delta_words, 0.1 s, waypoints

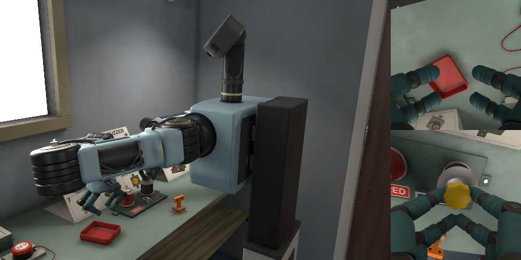R -178 523 1238, 0 100 0, 35 0 94, 22, tips 19 -17 129, 19 21 131, -19 5 126, -19 -5 126. L -270 490 870, 0 100 0, -71 -1 -70, 32, tips 19 24 109, 19 -24 109, -19 -24 110, -19 24 109. Base. Camera 622, 1 24 97, 100 -3 0

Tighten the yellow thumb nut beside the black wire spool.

R left 12 near 12 cw 53 close 14t500526486i500456473m500475483r500524483 L right 0 close 1t500500500i500499499m500500500r500500500 B500501500
